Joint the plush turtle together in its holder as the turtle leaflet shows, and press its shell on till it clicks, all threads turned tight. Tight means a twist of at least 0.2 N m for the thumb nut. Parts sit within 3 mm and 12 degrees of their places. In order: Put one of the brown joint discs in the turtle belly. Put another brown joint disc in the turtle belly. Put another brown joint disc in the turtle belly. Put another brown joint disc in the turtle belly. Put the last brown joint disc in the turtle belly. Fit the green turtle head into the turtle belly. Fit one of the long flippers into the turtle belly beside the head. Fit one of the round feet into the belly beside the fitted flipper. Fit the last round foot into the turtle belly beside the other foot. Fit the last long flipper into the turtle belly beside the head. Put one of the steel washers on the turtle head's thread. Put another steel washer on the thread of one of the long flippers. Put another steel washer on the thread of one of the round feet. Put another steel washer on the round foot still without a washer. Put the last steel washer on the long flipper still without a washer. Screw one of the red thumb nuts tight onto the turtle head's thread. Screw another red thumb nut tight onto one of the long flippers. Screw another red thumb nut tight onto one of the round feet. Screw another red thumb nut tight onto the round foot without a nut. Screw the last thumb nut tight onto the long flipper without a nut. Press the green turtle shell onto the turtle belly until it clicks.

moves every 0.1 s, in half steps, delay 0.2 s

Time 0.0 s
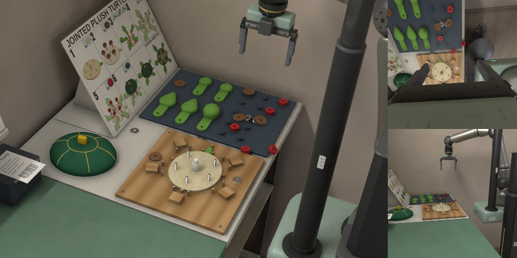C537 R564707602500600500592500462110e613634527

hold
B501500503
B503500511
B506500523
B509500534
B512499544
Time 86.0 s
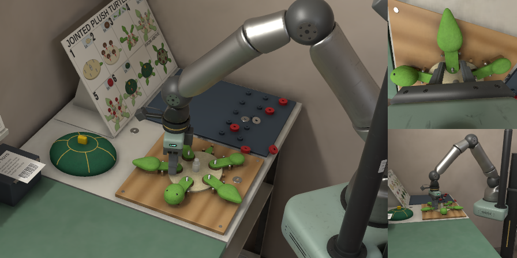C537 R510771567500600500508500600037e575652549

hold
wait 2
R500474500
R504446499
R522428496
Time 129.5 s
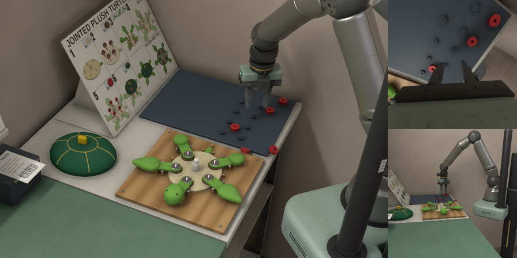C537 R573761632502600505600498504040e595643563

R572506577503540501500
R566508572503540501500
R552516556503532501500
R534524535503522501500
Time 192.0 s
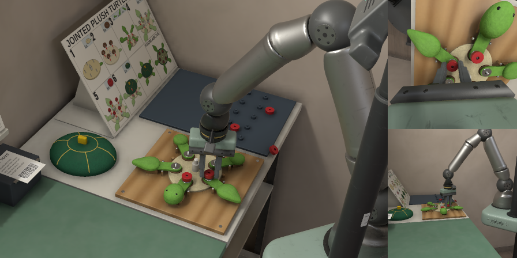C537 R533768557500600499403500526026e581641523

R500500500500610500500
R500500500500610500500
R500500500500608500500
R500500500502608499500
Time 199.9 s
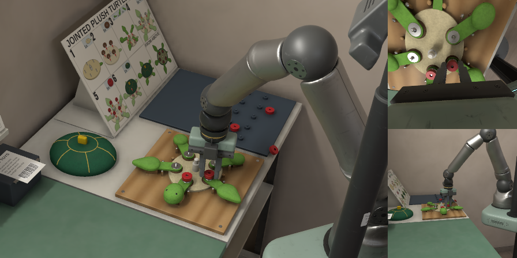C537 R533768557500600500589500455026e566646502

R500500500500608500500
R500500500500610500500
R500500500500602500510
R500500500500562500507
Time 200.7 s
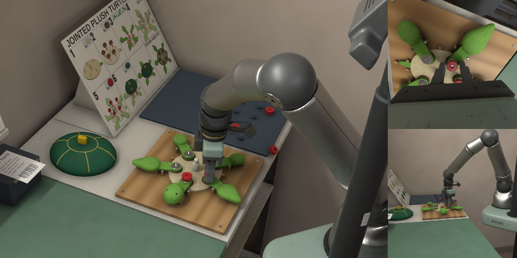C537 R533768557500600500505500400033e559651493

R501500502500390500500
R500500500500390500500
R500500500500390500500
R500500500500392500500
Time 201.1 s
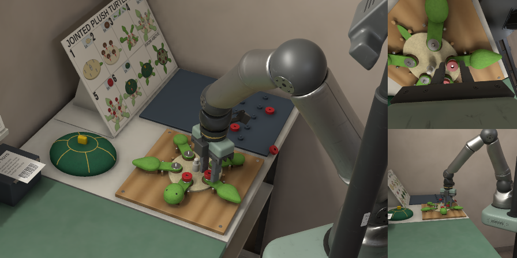C537 R533768557500600500582500443033e565647501

R500500500500392500500e519490525
R500500500500390500500
R500500500500390500500
R500498500500392500500
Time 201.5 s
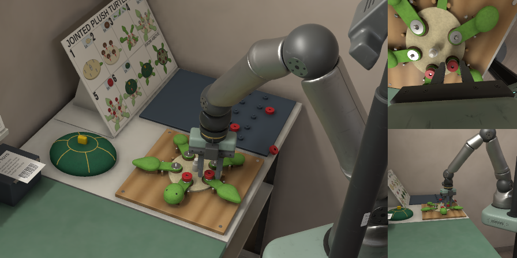C537 R533768557500600500599500512033e570644507

R500500500500392500500
R500500500499392498500
R500500500500392500500e513496519
R499500498500392500500
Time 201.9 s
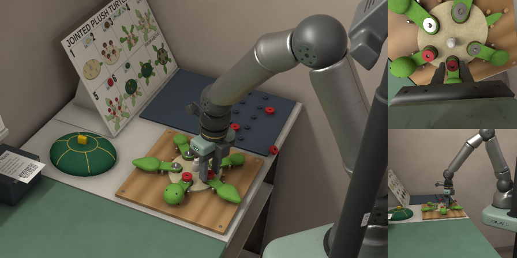C537 R533768557500600500557500582033e575642514

R500500500500390500500
R501500502500390500500
R500500500500392500500
R499500498500392500500
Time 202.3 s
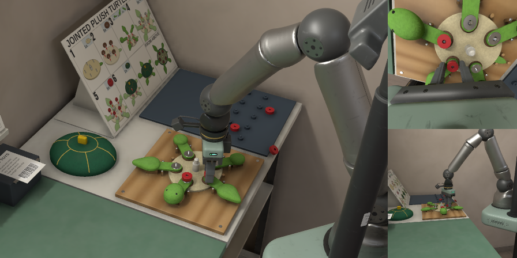C537 R533768557500600500477500597033e578641518

R500500500500390500500e512500517
R500500500500392500500
R500500500500392500500
R500500500500392500500
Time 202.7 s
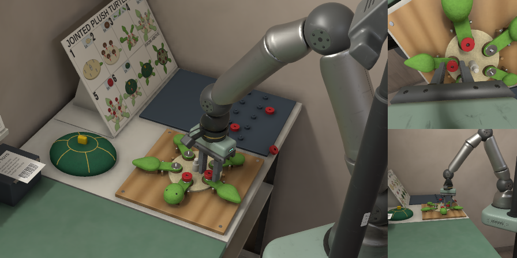C537 R533768557500600500413500548033e581641522

R500500500498390501500
R500500500498390501500e512500517
R500500500500400500500
R499500498500438500500
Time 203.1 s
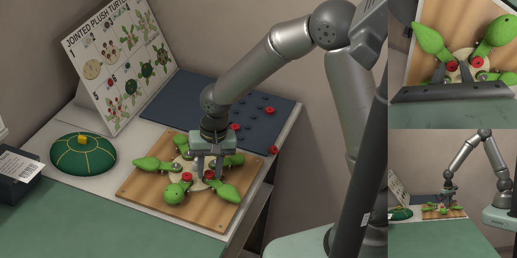C537 R533768557500600500405500467033e584641527

R501500502500480500500
hold
R500500500500500500467
hold
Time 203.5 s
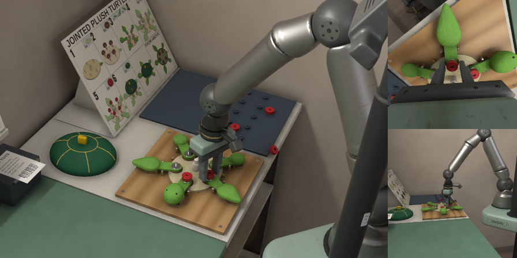C537 R533768557500600500424500435033e585641528

hold
hold
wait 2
R500500500500546500500
R500500500500590500500
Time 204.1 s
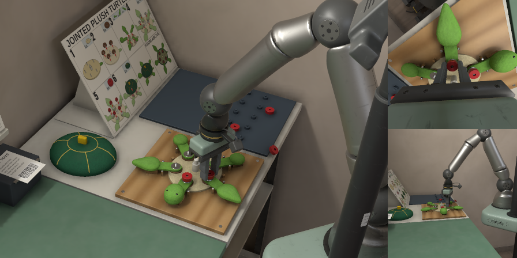C537 R533768557500600500425500434024e585641528

R500500500500604500500
R500500500500604500500
R500500500500604500500
R500500500500604500500e483500476
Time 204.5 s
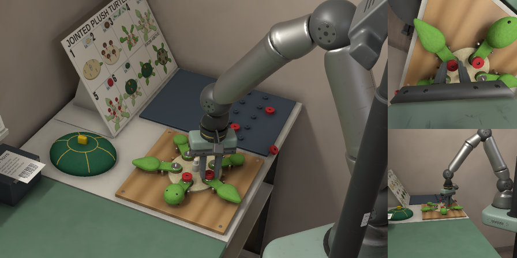C537 R533768557500600500401500513024e583641525

R500500500502604499500
R499500498502604499500
R500500500500604500500
R500500500500604500500
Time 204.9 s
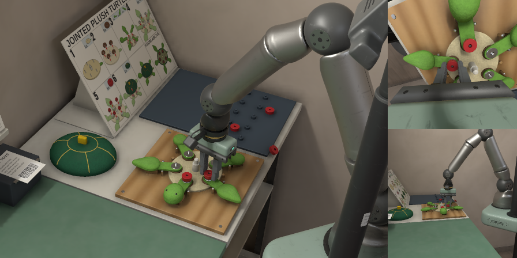C537 R533768557500600500432500573024e579641520

R500500500500604500500
R500500500500606500500
R498500501500604500500e480504473
R498500501500604500500
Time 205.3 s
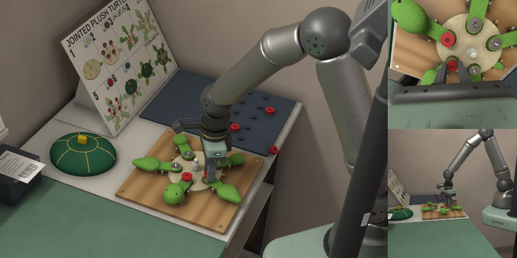C537 R533768557500600500506500600024e577642516

R500500500500604500500
R500500500500604500500
R500500500500606500500
R500500500500606500500
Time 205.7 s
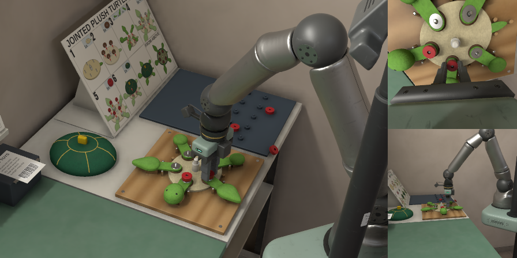C537 R533768557500600500576500565024e573643511

R500500500500604500500e477510470
R500500500500604500500
R500500500500604500500
R500500500500598500500
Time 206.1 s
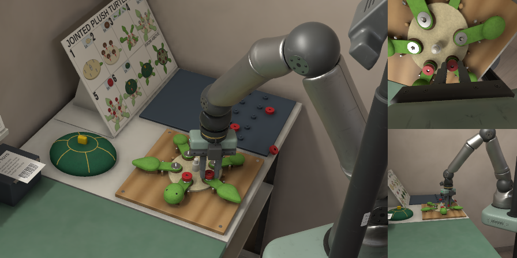C537 R533768557500600500598500481024e568645505

R500500500500562500500
hold
hold
hold
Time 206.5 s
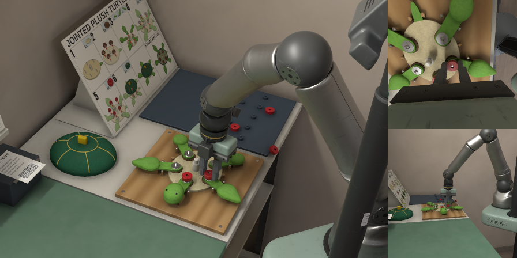C537 R533768557500600500585500447024e565646501

R500500500500542500500
R500500500500582500500
R500500500500596500500e472522463
R500500500500592500500
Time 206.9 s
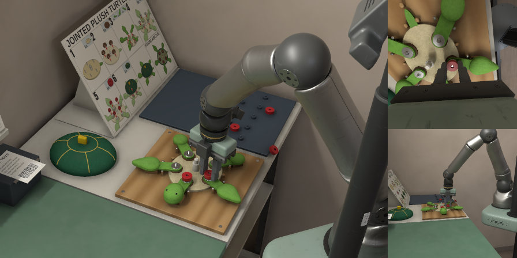C537 R533768557500600500559500419024e564647499

R500500500499558498500
R502500499499522498500
R502500499500508500500
hold
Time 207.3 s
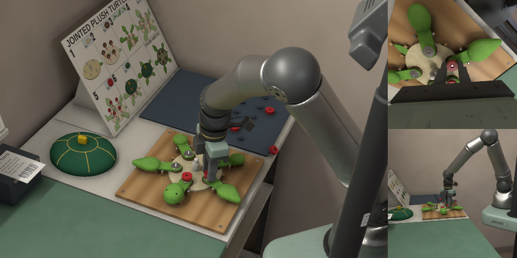C537 R533768557500600500530500405024e560651494

R502500499500510500500
R502500499500538500500
R502500499500564500500
R500500500500548500500
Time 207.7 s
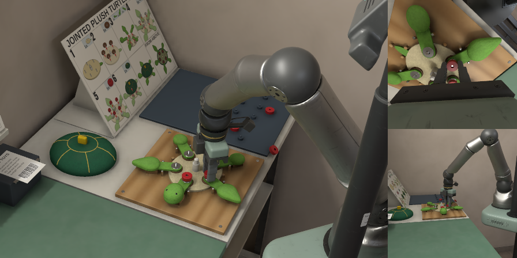C537 R533768557500600500519500402025e559651493

hold
hold
R500500500500504500510
R500500500500504500508
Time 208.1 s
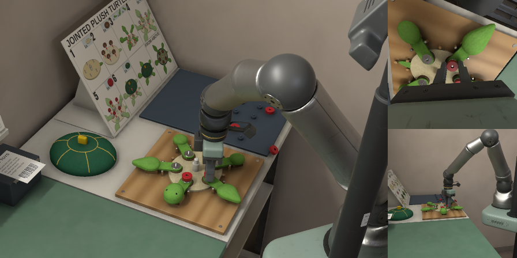C537 R533768557500600500500500400026e558653492

hold
hold
R500496500500500500506
R500474500500498500500
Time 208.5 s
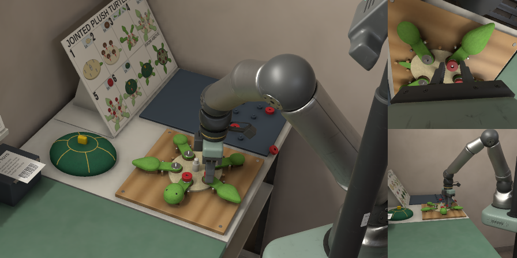C537 R533768557500600500498500400034e557653491

R503452501501492502500
R512446509505466507500
R523452517508440512500
R536474525511428513500
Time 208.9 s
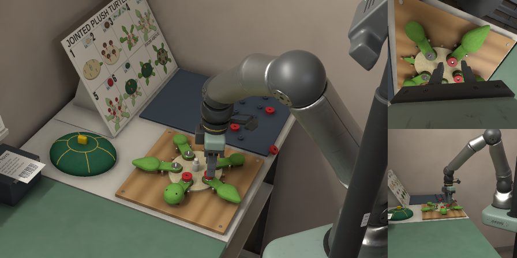C537 R534760558497600501510501401040e565647491

R547496532513426512500
R551508535515428514500
R552508535517428513500
R552508535520428510500
